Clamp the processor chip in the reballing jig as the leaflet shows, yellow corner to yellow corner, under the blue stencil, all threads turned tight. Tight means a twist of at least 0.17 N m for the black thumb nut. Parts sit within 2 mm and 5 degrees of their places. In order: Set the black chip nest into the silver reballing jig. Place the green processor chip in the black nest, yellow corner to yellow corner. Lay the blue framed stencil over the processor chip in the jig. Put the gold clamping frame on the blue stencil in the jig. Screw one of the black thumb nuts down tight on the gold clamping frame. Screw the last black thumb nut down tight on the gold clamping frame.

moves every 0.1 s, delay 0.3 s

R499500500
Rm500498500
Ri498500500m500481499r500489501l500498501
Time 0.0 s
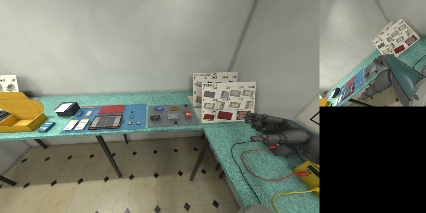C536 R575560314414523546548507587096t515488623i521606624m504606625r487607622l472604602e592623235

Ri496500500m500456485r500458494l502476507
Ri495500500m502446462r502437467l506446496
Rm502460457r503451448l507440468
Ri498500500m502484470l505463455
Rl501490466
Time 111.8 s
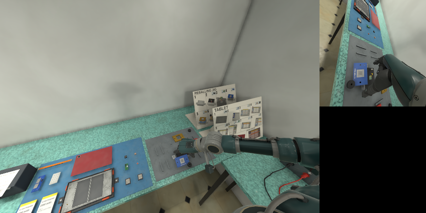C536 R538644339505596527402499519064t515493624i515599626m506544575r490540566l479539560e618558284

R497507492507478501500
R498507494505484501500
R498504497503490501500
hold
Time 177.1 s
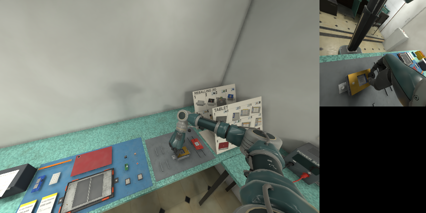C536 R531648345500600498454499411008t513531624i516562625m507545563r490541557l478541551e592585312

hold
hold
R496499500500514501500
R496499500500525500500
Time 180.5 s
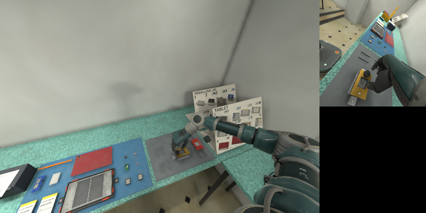C536 R532643348499600500402499481023t515520624i515573625m506543573r490541565l479539558e608574299

R511499516500531499500
R512500518501532499500
R512500519501532499500
R512499520500532500500
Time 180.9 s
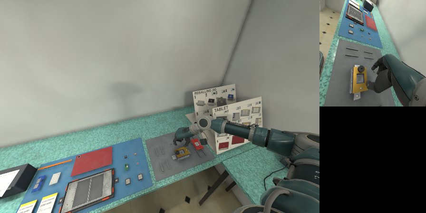C536 R536642354499600500404499527023t515520624i515573625m507543574r490541566l479539559e612569294

R513500521500532500500
R514501522500532499500
R513502522500532499500
R513502522500532499500
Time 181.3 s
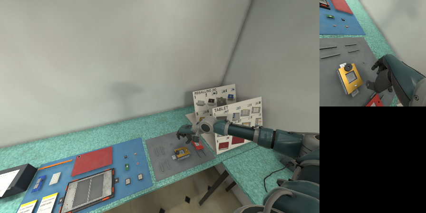C536 R541642363500600500426500567023t515520624i515573625m506543574r490541566l479539559e613567292

R514503522500532499500
R514503522500532499500
R513503521500532499500
R513504520500532499500
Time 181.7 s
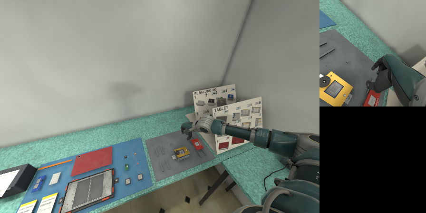C536 R547643372499600500464500593023t515520624i515573625m506543574r490541566l479539559e612569294

R513505521500530499500
R517510526500522499500e484514516
R520514531500512499500
R517515525500505499500
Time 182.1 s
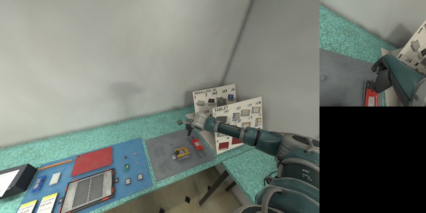C536 R554644382499600500510500600023t515520624i515573625m506543574r490541566l479539559e607576299

R509515514
R503509504
R500503500
hold
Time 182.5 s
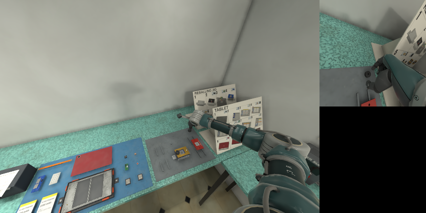C537 R561650393500600499531501595023t515520624i515573625m506543574r490541566l479539559e601581304

hold
R499500499
R499502499
R499503498
R498504498
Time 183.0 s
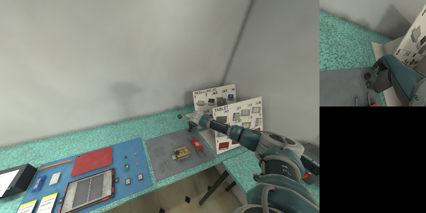C536 R562652395500600500531500595023t515520624i515573625m506543574r490541566l479539559e600583305

R498504499
R499504499
R499504499
R499504498
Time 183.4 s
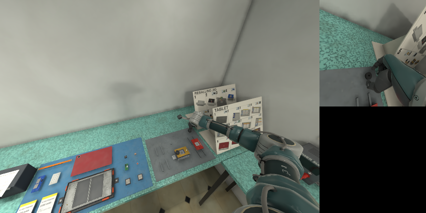C536 R562654395500600500531500595023t515520624i515573625m506543574r490541566l479539559e600583305

R499504498
R500503499
R500503499
R500504499
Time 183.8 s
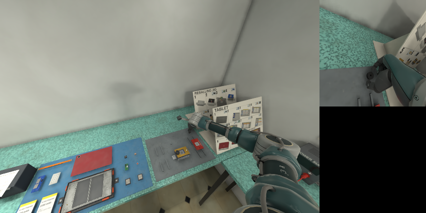C537 R562656395500600500531500595023t515520624i515573625m506543574r490541566l479539559e599584305

R499499498
Rt500501501
hold
R500499499
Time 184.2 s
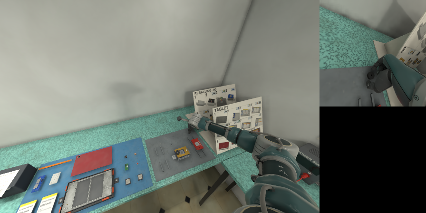C536 R562657396500600500531500595023t515520624i515572625m506543574r490541566l479539559e599585305

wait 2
Rt500504499i500498500
Rt500506499i500496500
Rt500505500
Rt500503500i500496500
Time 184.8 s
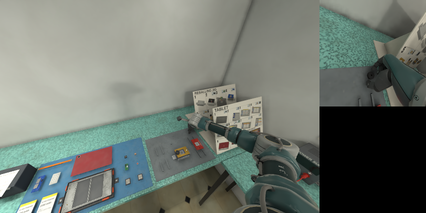C536 R562657395500600500531500595022t515521625i515573625m506543574r490541566l479539559e599585305

R499499498t500503500i500496500
Rt500504500i500496500
Ri500495500
Rt500504500i500495500
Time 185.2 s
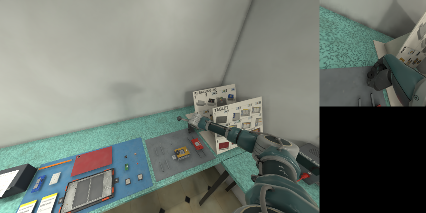C536 R562657395500600500531500595014t515527624i515569625m507543574r490541566l479539559e599585305

Rt500501499i500498499
Rt500505498i501494498m500500499r500500499l500500499
Rt501510497i502490497m500500497r500500497l501500497
Rt501511497
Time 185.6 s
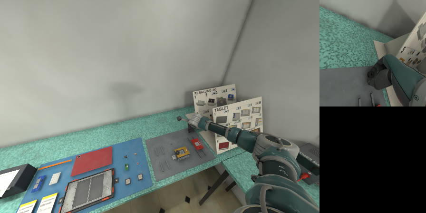C536 R562657395500600500531500595010t515529625i515566626m507543574r490541566l479539559e599585305

Rm500500497r500500497l501501497
Rm500500497r500500497l501501498
Rm500500497l500500498
Rm500500497r500500497l500500498
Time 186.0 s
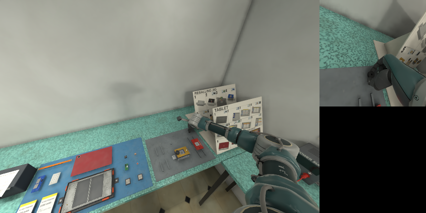C536 R562657395500600500531500595009t515530624i516565625m507543572r490541563l479539556e599585305

hold
R500498499i501490497m500500497r500501497l500501498
hold
Rm500500497
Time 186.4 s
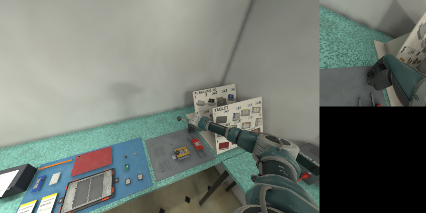C536 R562657395500600500531500595009t515530624i516565625m507544568r490541559l479540554e599585305

Rr499501498l500501499
hold
R499497499m500501499r500501499l500501499
R499493499
R499486496
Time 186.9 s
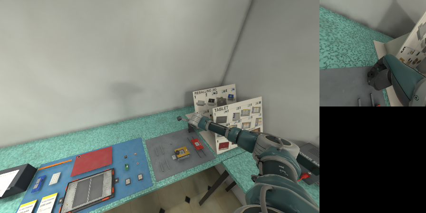C536 R562657395500600500531500595009t515530624i516565625m507544564r490542557l478541552e599585305

R497480491
R493476482500498500500
R489476470500495500500
R487480464500488500500
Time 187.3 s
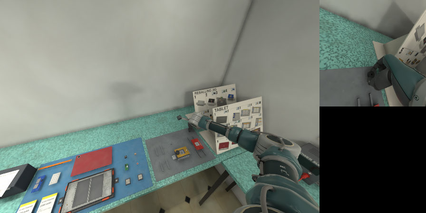C537 R562654395500600500531500595009t515530624i516565625m507545563r490542556l478542551e600583305

R489487468500477500500
R490492473499470501500
R491495475499468501500
R490495474500468501500
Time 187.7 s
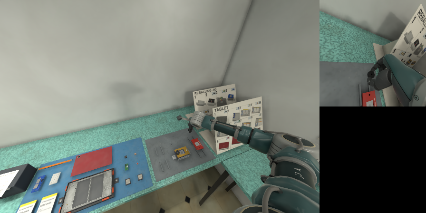C536 R558645385500600500523500597009t515530624i516565625m507545563r490542556l478542551e606577300

R490495474500468501500
R490496474500468501500
R490498474500468501500
R491498475500468501500
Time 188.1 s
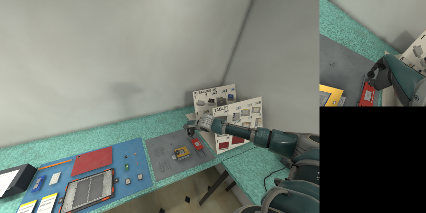C536 R554642374501600500478500598009t515530624i516565625m507545563r490542556l478542551e613568292

R491499476500468501500
R491499478500468501500
R491500479500467501500
R492501481500467501500
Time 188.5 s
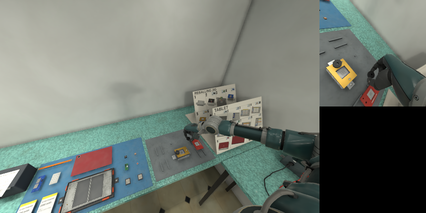C536 R550641364501600500436500577009t515530624i516565625m507545563r490542556l478542551e616562288

R493502483500468501500
R494503486499468501500
R496503489499468501500
R496503492500472501500
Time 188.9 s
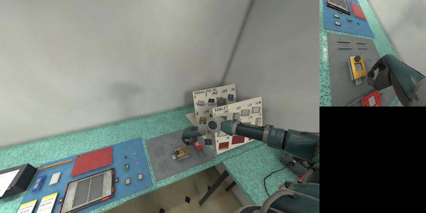C536 R547641355501600500408500540009t515530624i516565625m507545563r490542556l478542551e616563288

R498503495500480500500
R499502497500488500500
hold
hold
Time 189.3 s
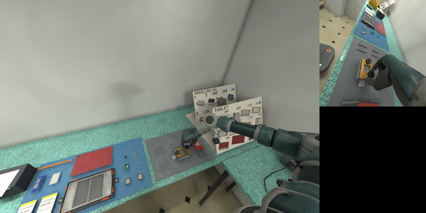C536 R545643350499600500400499496009t515530624i516565625m507545563r490542556l478542551e613568292

hold
hold
hold
R499501499
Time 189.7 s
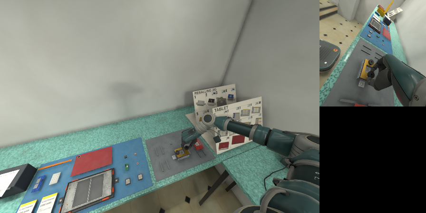C536 R545644350500600499401499486009t515530624i516565625m507545563r490542556l478542551e612570294

R500503500
R500504500
R500504501
R500504500
R500504499
R500504499
